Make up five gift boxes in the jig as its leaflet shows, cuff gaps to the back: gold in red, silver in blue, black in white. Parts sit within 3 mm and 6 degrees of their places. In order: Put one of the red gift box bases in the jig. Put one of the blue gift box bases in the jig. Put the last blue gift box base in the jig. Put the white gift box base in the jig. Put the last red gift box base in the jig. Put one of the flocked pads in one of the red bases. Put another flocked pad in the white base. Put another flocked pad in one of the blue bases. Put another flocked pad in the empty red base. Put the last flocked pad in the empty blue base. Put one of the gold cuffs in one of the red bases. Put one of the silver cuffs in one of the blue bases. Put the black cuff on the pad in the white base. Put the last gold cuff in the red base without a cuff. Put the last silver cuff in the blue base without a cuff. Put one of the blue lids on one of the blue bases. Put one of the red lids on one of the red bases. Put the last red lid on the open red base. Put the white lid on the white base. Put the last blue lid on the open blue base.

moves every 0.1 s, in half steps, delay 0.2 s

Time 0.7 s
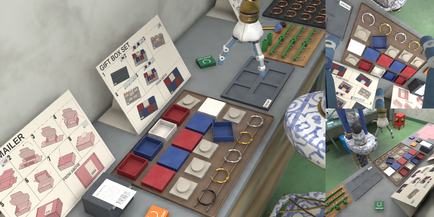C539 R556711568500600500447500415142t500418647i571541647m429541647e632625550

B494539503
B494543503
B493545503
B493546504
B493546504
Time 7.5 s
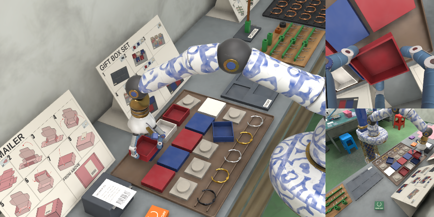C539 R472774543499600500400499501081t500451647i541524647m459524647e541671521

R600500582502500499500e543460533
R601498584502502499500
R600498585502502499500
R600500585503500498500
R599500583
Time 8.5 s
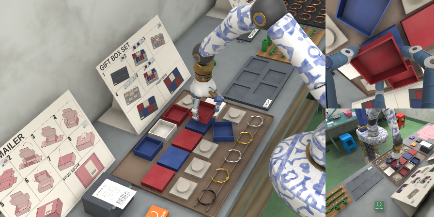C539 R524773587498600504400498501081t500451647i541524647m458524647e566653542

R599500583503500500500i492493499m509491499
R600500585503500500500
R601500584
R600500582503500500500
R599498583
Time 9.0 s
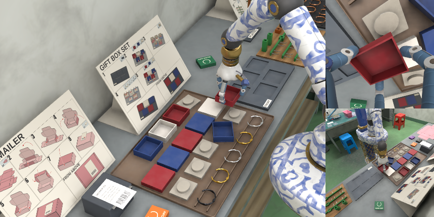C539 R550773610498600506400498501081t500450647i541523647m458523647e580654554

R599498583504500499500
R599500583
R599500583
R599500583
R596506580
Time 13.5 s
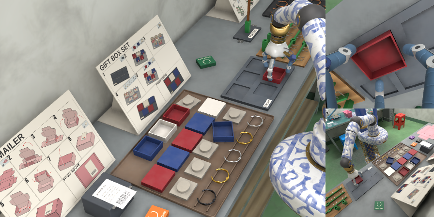C539 R601781653499600502400499500090t500446647i546526647m454526647e608682579

R415480434500502500500
R402492424
R397498420
R397498420
R398500422
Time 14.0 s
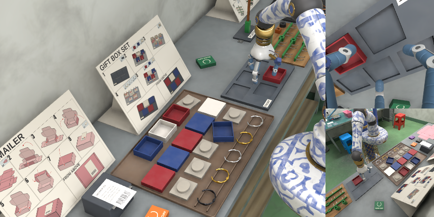C539 R581775637499600503400499501090t500447647i546526647m454526647e599667571

R398500422e440478460
R397500420e439482459
R397498420497500500500
R397500420
R395500422
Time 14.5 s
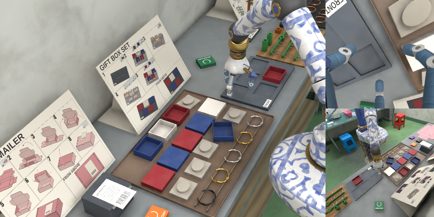C539 R556775619499600502400499501090t500447647i546526647m454526647e583659560

R395500422
R398500422
R398500422
R397498420498500501500
R395498422
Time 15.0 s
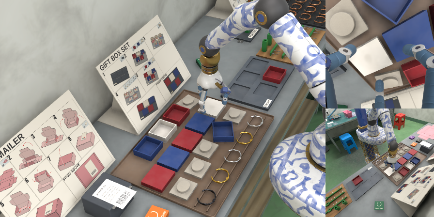C539 R527775595500600501400500501090t500447647i546526647m454526647e569658550

R397500420
R397500420
R397500420
R395500422
R396502423
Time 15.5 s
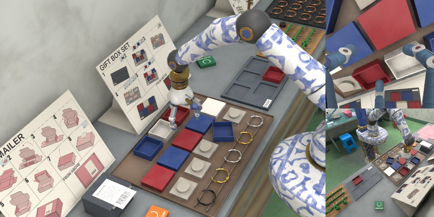C539 R499775574500600501400500501090t500447647i546526647m454526647e555662539

R400504425
R415510434
R439518453
R468518474
R487510490
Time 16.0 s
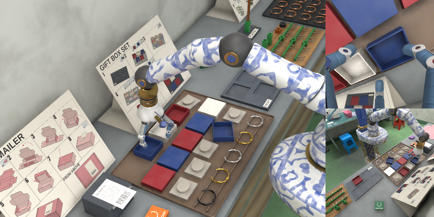C539 R475777555501600500400501501090t500447647i546526647m454526647e542674528

hold
hold
R501500502
R501506502
R500518500
R500528500
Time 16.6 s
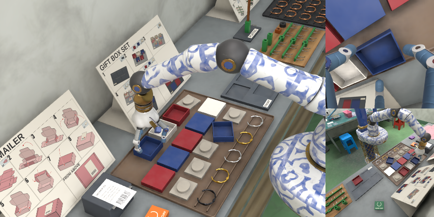C539 R472779553500600500400500501090t500447647i546526647m454526647e540678527

R500532500
R500526500
R500514500
hold
hold
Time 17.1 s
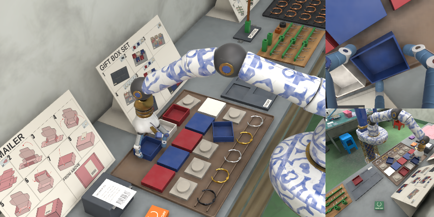C539 R472785553500600500400500501090t500447647i546526647m454526647e538682527

Rt500502500i498499500m502499500
Rt500505500i496498500m504498500
Ri496498500m504498500
Rt500505500i496498500m504498500
Rt500501500i498499500m502499500
Rt500505499i493496499m507496499
Rt500508499i489494499m511493499
Rt500509498i488493498m512493498
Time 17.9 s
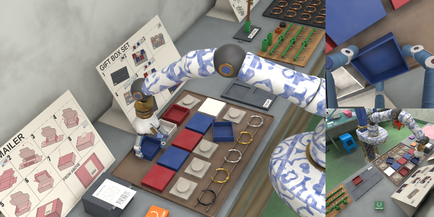C539 R472786553500600500400500501083t500451647i543524647m457525647e538682527

R500498500t500509499
R500488500
R500476500
R500466500
R504460502
R520456513
R541458527
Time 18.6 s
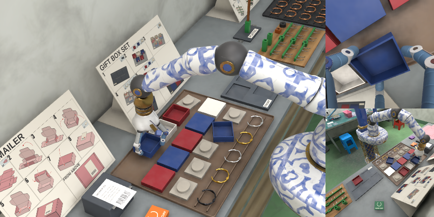C539 R472781553500600500400500501081t500451646i542524646m458524646e539679527

R571470547
R593484563
R606492570
R606498570502502499500
R606500570503502500500
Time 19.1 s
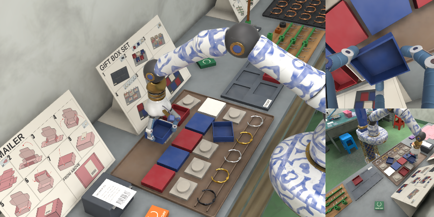C539 R482773560499600501400499501081t500451646i542524646m458524646e548666531

R608500569503500500500e548466526
R609498570
R606498570502500499500
R607500572503500498500
R608500569504500499500
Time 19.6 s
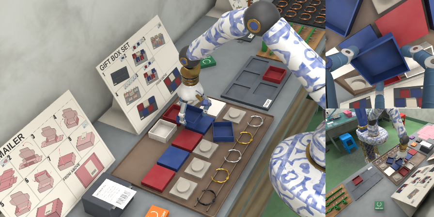C539 R513773581498600502400498501081t500451646i542524646m458524646e562656539

R606500570
R606500570
R606500570503500500500
R606498567
R606498567503500500500
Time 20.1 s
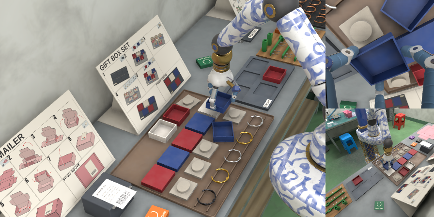C539 R538773598498600505400498501081t500451646i542524646m458524646e576652549

R606500570
R606500570504502499500m511493499
R606500570
R601508566
R594522561
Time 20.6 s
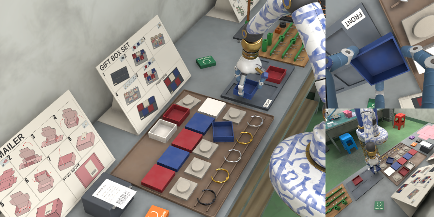C539 R569773618497600507400497501081t500451646i542524646m458524646e592653558

R561534541
R527538519
R506526505
R500510500
hold
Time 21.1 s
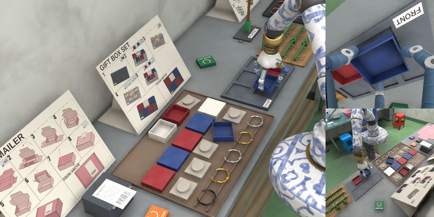C539 R588779631497600508400497502081t500451646i542524646m457524646e602660567

R499500498
R500500500500498500500
R499504498
R498508497
R498510497
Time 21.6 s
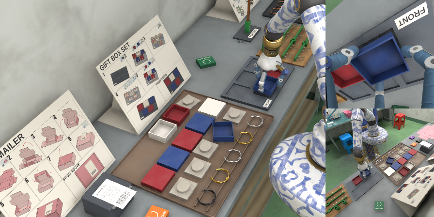C539 R588780631497600508400497502081t500451646i542524646m457524646e602661568

R499508498501500502500
R500508500
R500506497
R501504494
R501502494497500500500
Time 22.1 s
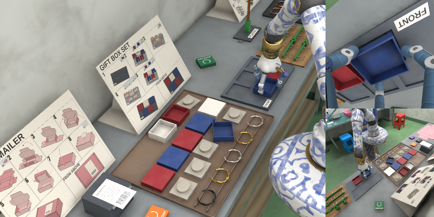C539 R588782631497600509400496501081t500451646i542524646m457524646e602662568

R502504499493500498500
R500508503490498497500
R496510505489498496500
R498508504493500498500
hold
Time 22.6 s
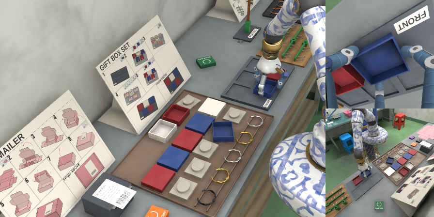C539 R588784630498600505400498501081t500451646i542524646m457524647e601664570

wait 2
Rt500506499i494496499m507495499
Rt500501500i498499500m502499500
Rt500499500i501500500m499500500
Rt500499500i501501500m499501500
Rt500498500i502501500m498501500
Rt500498500i502501500m498501500
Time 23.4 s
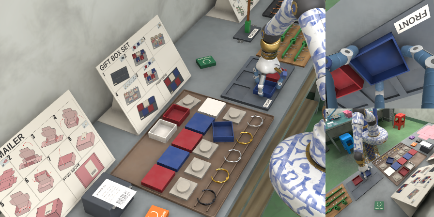C539 R588785630499600502400499501085t500449646i543524646m456525647e601666571

Rt500497500i503502500m497501500
Rm499501500
Rt500499500
hold
R500492500
R500474500
R494458492500498500500
R474454469500492500500
R452462444499484498500
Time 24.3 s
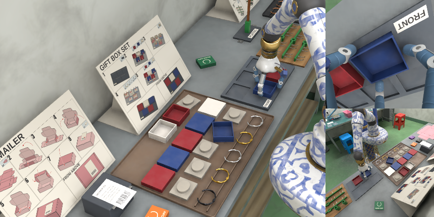C539 R588784630499600502400499501091t500446646i546526646m454526647e601665570

R433478418499468498500
R421490407497454500500
R419498403497446500500
R421500407499442498500
R424500410499440498500
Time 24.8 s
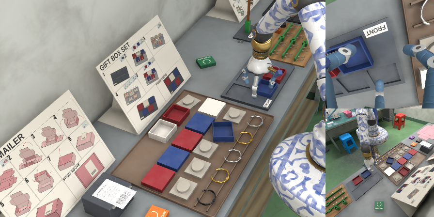C539 R575775614499600501402499479091t500446646i546526646m454526647e596653560

R424500410497440500500
R421500407497442500500
R420500405499446498500
R420504405499454498500
R428510412497466500500
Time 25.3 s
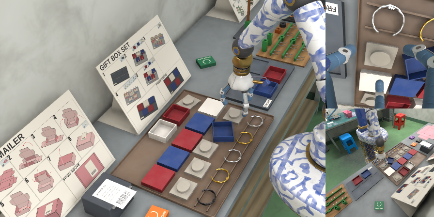C539 R554775590499600500427500432091t500446646i546526646m454526647e588648551

R446516436498482501500
R468518461
R487512482
R496504495
R500500500500500500500
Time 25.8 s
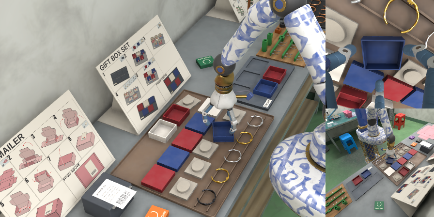C539 R538778571500600500447500415091t500446646i546526646m454526647e578648545

hold
hold
Rt500494500i506503500m510494500
hold
hold
Rm504498500
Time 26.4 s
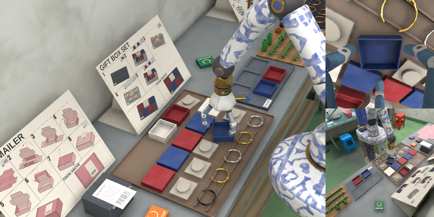C539 R538779570500600500447500415091t500445646i547527646m456525647e577648545

hold
hold
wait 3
R497512500t500499500
R496524501
R496530501
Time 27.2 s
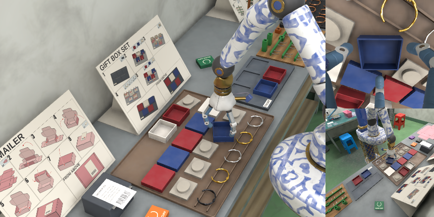C539 R538779570500600500447500415091t500441646i552529646m464520647e577648545

R498530501
R500518500
hold
hold
R500500500
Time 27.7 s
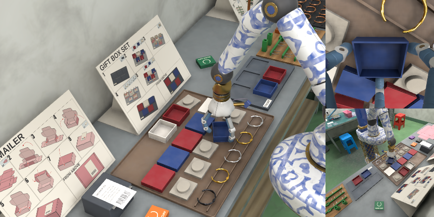C539 R537785570500600500447500415091t500440646i552529646m464520647e574652548

hold
Rt500506500i495498500m504498500
hold
Rm504498500
Rt500503500i497498500m504498500
Rt500504501i496496501m504498500
Rt500506501m505497500
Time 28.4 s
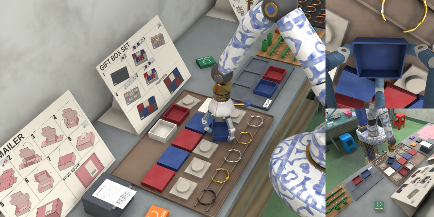C539 R537785570500600500447500415085t500444646i549529646m467519647e574652548

Rt500506500i496495500m505497499
Rt500507500i495494500m506496499
Rt500507499
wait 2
R500476500e506484488
R502454503e518472481
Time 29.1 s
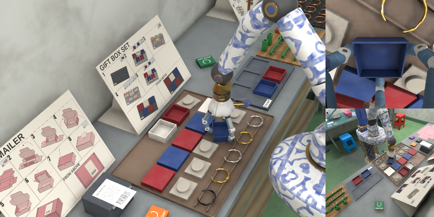C539 R537785570500600500447500415082t500446647i549528647m469518647e574652548

R512442526500504500500e533472490
R524448557498508501500
R535464589497514502500
R545484609497520502500
R548496619497526502500
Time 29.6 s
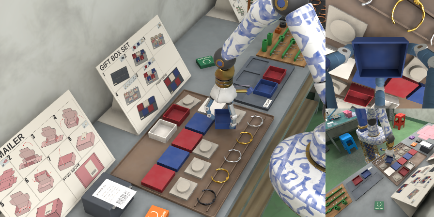C539 R540774578499600500444499417082t500446646i549528647m469518647e580647546

R549498624498528504500
R550498622499530506500
R550500622499530506500
R549500621500530503500
R546500620500528503500
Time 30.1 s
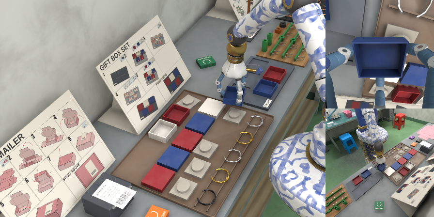C539 R551773607496600497427495432082t500446646i549528647m469518647e591654560

R547500618501522504500
R545504612501516504500
R534508587501510502500
R521512557
R508508527
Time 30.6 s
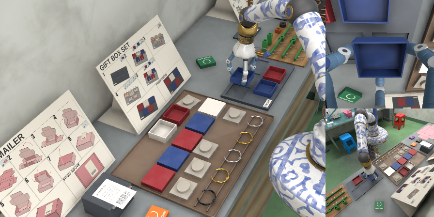C539 R565773640491600496414491450082t500446646i549528647m469518647e597671573

R502504509
hold
hold
hold
hold
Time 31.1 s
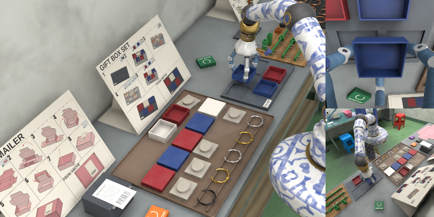C539 R567775645492600497413491451082t500446646i549528647m469518647e597679577

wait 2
R500498500 B500498500
B500490500
B500479500
B500468500
B500460500
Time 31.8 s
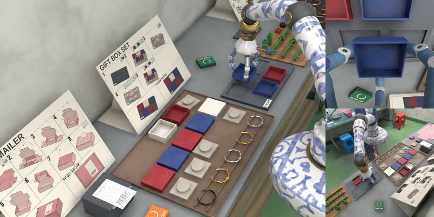C539 R567774646492600498413492451082t500446646i549528647m469518647e598679578

B500455501
B500454501
B500455500
B499459500
B499466500
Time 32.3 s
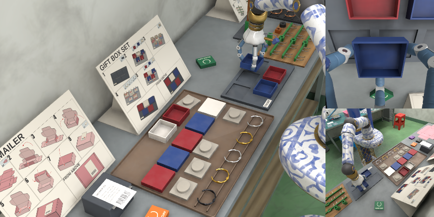C539 R578775665492600498413491451082t500446646i549528647m469518647e609679596

R499498498 B500476500
B500488500
hold
hold
hold
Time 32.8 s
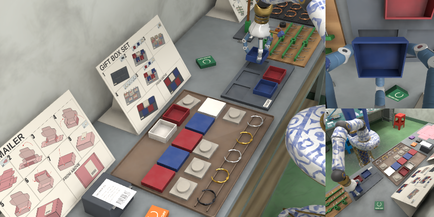C539 R586775678492600497413491451082t500446646i549528647m469518647e616679609

hold
hold
R502512499
R502526499503502500500
R502532499
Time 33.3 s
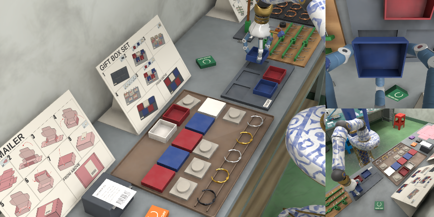C539 R586775677492600498413491451082t500446646i549528647m469518647e616679609

R502528499
R500518500
hold
hold
hold
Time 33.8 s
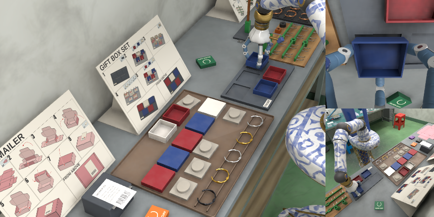C539 R586781677491600499413492452082t500446646i549528647m469518647e616681609

hold
hold
R503498500
hold
hold
R500500500
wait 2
R500502500
R500506500
R500508500
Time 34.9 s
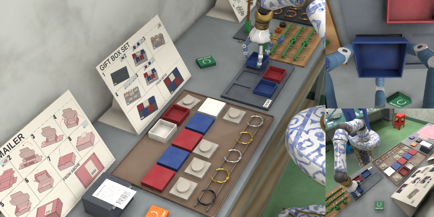C539 R586781677491600499413492452082t500446646i549528647m469518647e616681609

R500506500
R503504500
R506504501500502500500
R504504502500502497500
R500506500502500493500
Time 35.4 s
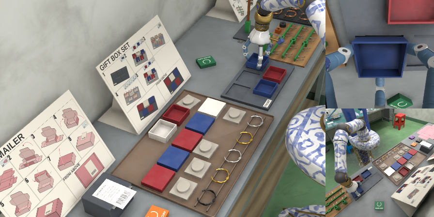C539 R587783678491600499413492452082t500446646i549528647m469518647e616682610

R496508498503500490500
R494508499503500490500
R496506501502500493500
hold
hold
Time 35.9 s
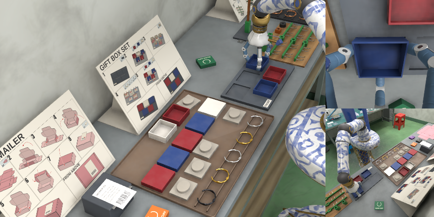C539 R586785678498600501412498452082t500446646i550528647m470518647e613683609

Rt500494500i502501500m496502500
Rt500491499i504502500
Rt500491499m496503500
Rt500495500m496503500
Rt500501501i500501500m498501500
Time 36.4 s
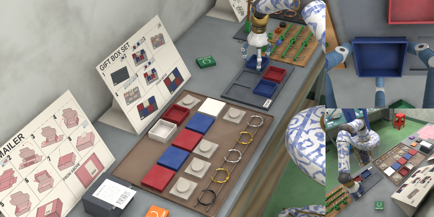C539 R586785678498600501412499452090t500439646i552529647m467520647e613684609

Rt500503501i499500500
hold
Ri499500500m500499499
Rt500501500
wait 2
R502490499t500501500m484509500
R502478499t500499500i501501500m482510500
R500466500
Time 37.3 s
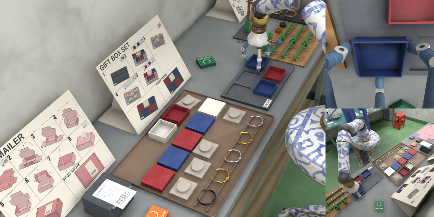C539 R586785678498600501412499452092t500440647i552530647m465520646e613684609

R499464498
R500476500
hold
hold
hold
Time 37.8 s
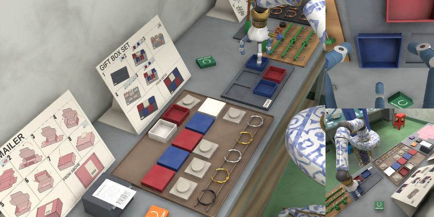C539 R586778677498600501412499452106t500439647i553531647m447530647e613679608

R488492487t500505500i498499500m503499500
R470484470t500508500i496498500m505497500
R446484446500502500500t500506500
R426490426500506500500t500502500i496497500m504497500
R413496413500510500500i496498500
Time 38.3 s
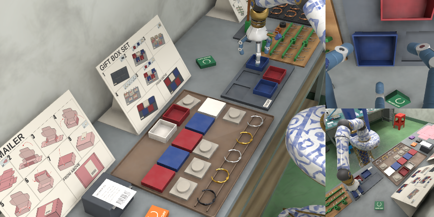C539 R585777676498600501412499452103t500441647i552530647m448530646e612676606

R409498411499512498500i497498500m502499500
R408500409497514500500t500498500i499499500m502499500
R408500409498516501500t500505500i491495500m510495500
R410500408500516500500t500501500i499500500m501500500
R408498409500518500500t500501500i501501500m498501500
